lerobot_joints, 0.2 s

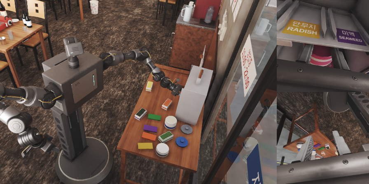R joints 9 134 -21 132 -31 45 -128, 302 -409 390, 0 44 -90, -100 1 1, 46. L joints 57 76 -95 85 20 -16 -90, 627 632 202, 94 13 -31, 14 -99 0, 40. Torso joints 772. Base. Camera 1003 -757 1411, -39 64 -66, 82 57 7
{"right_j1.pos": 9.4, "right_j2.pos": 133.6, "right_j3.pos": -21.5, "right_j4.pos": 131.7, "right_j5.pos": -31.0, "right_j6.pos": 44.8, "right_j7.pos": -128.1, "right_grip.pos": 42, "left_j1.pos": 57.4, "left_j2.pos": 76.2, "left_j3.pos": -94.6, "left_j4.pos": 85.0, "left_j5.pos": 19.6, "left_j6.pos": -16.3, "left_j7.pos": -89.5, "left_grip.pos": 36, "t1.pos": 772.4, "forward.pos": 0.0, "left.pos": 0.0, "turn_left.pos": 0.0}

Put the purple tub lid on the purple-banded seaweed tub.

{"right_j1.pos": 9.3, "right_j2.pos": 133.6, "right_j3.pos": -21.4, "right_j4.pos": 131.7, "right_j5.pos": -30.9, "right_j6.pos": 44.8, "right_j7.pos": -128.1, "right_grip.pos": 42, "left_j1.pos": 53.8, "left_j2.pos": 81.6, "left_j3.pos": -95.5, "left_j4.pos": 93.4, "left_j5.pos": 24.6, "left_j6.pos": -18.4, "left_j7.pos": -91.9, "left_grip.pos": 36, "t1.pos": 772.5, "forward.pos": 0.0, "left.pos": 0.0, "turn_left.pos": 0.0}
